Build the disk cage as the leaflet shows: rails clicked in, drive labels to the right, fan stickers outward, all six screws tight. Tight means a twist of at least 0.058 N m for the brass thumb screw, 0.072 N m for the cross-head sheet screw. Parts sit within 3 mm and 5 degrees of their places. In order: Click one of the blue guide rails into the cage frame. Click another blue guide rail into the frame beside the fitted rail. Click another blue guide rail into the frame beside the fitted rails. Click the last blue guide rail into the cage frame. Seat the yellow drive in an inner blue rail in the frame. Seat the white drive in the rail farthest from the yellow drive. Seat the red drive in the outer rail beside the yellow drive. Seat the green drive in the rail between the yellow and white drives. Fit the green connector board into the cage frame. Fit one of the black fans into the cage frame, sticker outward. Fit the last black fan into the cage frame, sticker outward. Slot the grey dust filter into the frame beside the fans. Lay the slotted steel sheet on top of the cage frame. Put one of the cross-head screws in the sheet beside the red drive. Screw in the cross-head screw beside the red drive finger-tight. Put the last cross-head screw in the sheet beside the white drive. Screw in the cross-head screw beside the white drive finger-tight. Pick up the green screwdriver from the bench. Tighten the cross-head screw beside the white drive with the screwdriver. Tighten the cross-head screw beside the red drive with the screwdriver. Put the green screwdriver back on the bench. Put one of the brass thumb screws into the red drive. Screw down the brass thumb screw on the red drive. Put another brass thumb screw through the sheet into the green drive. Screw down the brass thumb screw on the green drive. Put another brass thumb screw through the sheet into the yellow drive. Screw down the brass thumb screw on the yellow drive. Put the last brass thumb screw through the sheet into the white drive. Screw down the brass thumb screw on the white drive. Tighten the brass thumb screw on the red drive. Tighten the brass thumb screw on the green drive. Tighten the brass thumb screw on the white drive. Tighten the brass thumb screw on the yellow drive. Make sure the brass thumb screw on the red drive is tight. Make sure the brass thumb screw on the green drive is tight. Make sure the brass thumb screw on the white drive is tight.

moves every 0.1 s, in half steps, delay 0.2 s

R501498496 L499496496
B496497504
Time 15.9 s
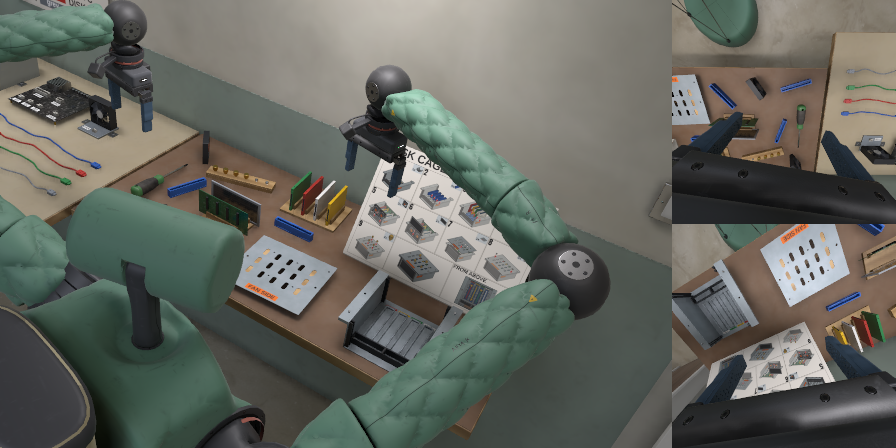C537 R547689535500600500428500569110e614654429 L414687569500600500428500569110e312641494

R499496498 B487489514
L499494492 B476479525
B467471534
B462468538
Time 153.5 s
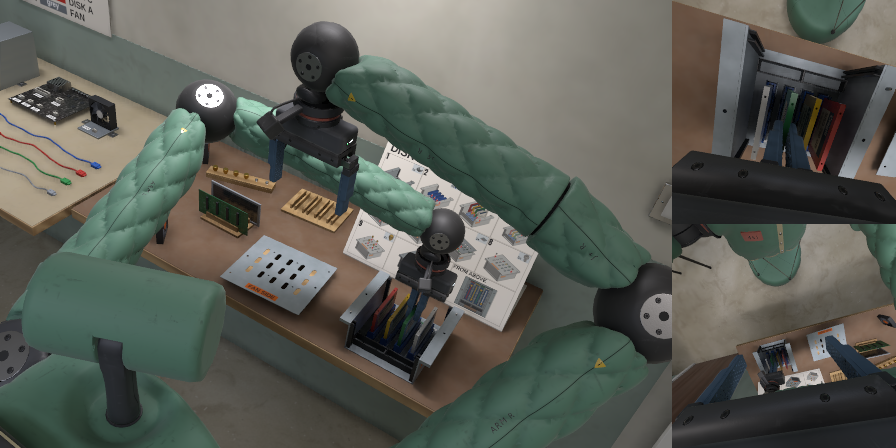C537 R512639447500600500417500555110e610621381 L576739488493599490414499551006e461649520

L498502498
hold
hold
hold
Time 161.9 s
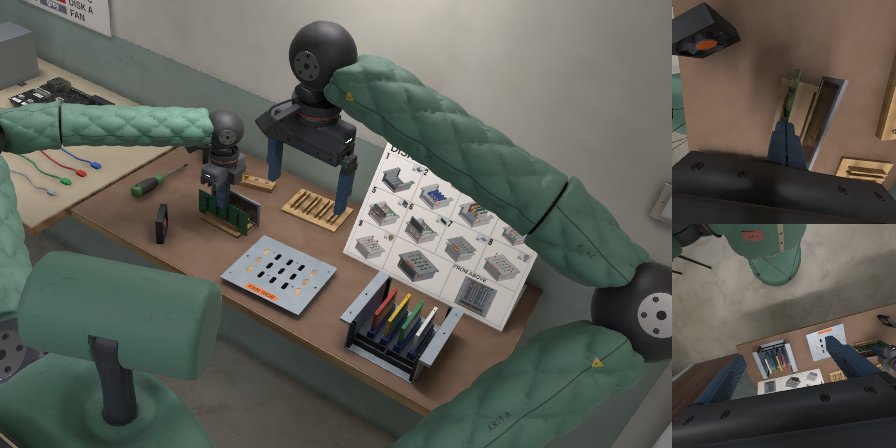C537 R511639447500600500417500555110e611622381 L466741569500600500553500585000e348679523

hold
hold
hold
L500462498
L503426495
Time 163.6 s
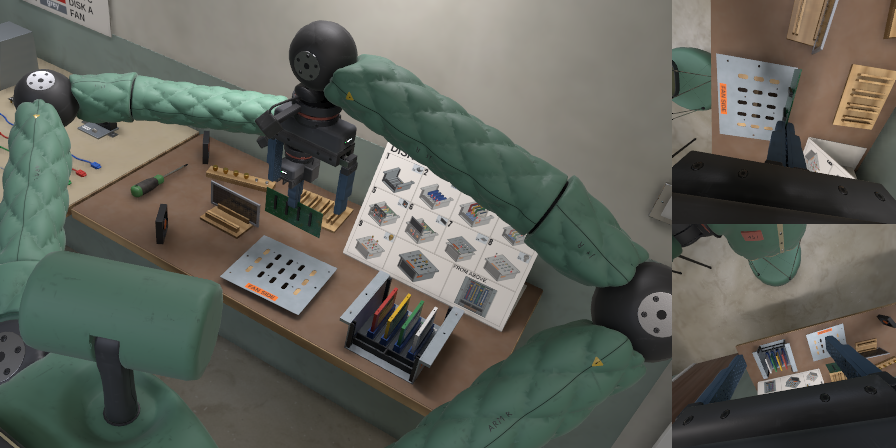C537 R511639447500600500417500555110e611621381 L514717542499600500553500585000e392657532

L610496437500498500500e620490502
L610496435e621490496
L610496435e622494492
L612496435e624498487
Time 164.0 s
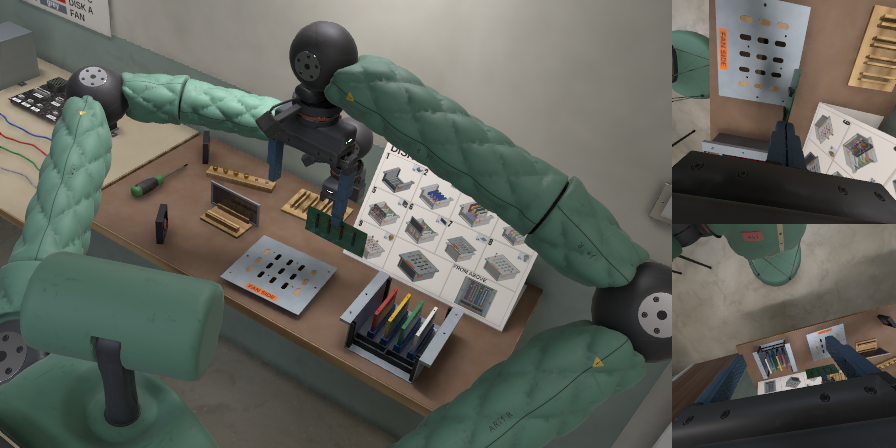C537 R511639447500600500417500555110e610621381 L539717528499600500552501586000e416653532

L608496439500500498500e619500482
L606496438e618502476
L602496440e613506473
L591496446e605510472
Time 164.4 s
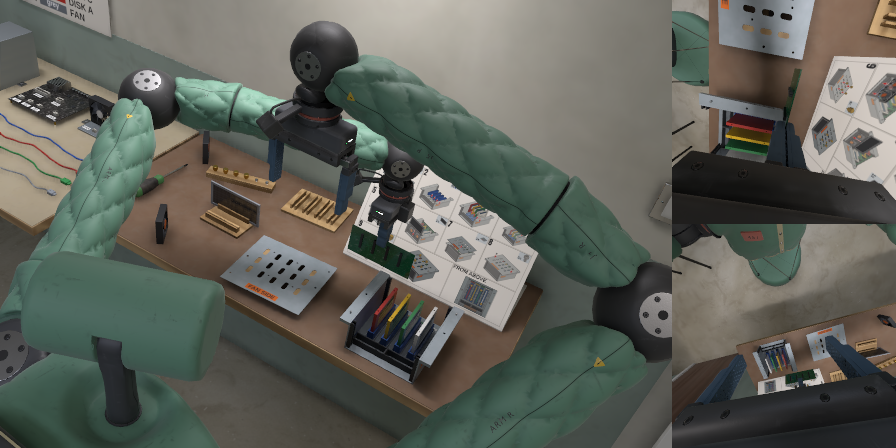C537 R511639447500600500417500555110e610621381 L564717515499600500552501586000e442651527

L561504462e574514481
L532510481
L509506495
hold
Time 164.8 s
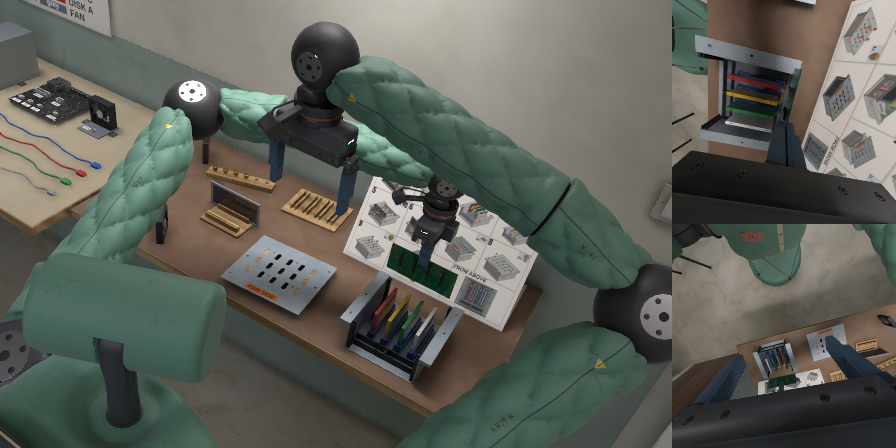C537 R512639447500600500417500555110e610621381 L581718505499600500552501586000e457651523

hold
hold
hold
hold
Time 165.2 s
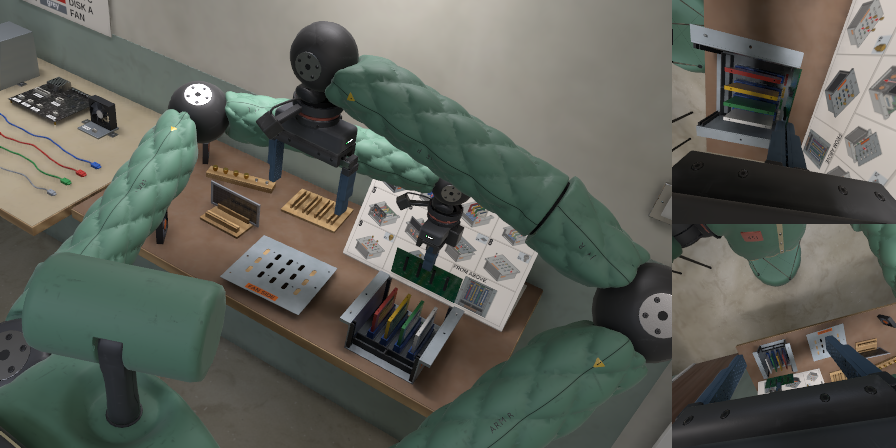C537 R511639447500600500417500555110e610621381 L582718504500600500552501586000e457651523

L496498501
L492498503
hold
hold
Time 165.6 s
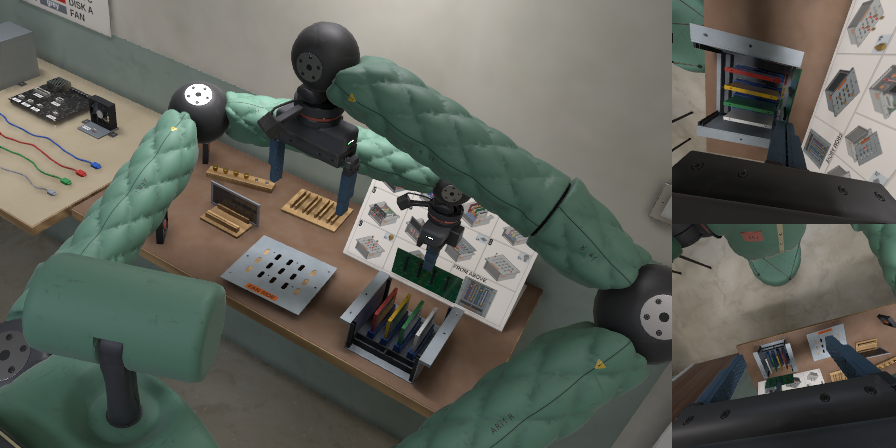C537 R512639447500600500417500555110e610621381 L582718504500600500552501586000e457652523

hold
L496504501500498500500
L494512501
L496512501500498498500
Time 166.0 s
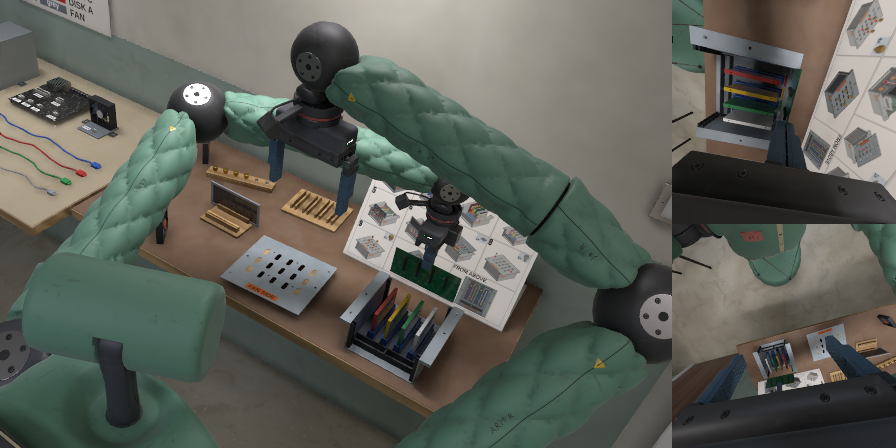C537 R512639447500600500417500555110e610621381 L581719505500600500552501586000e456652523

L496506501
L496504501
L498506498
L498504498
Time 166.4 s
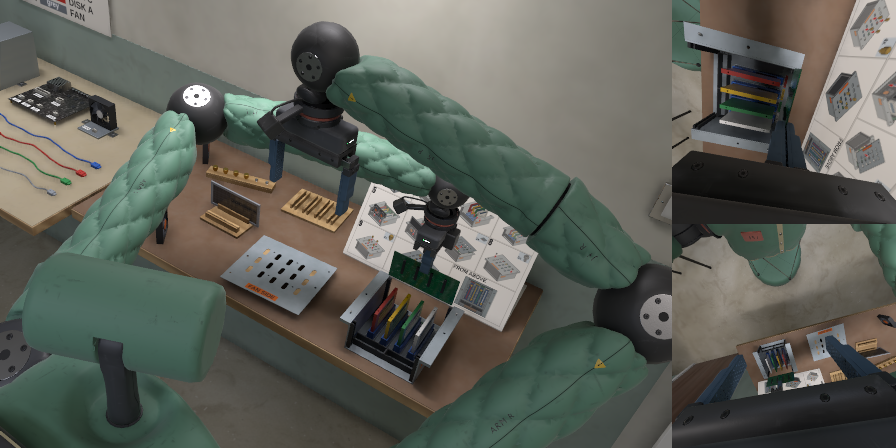C537 R512639447500600500417500555110e610621381 L581721505500600499550500586000e456653524

L498500498
hold
hold
L498500498
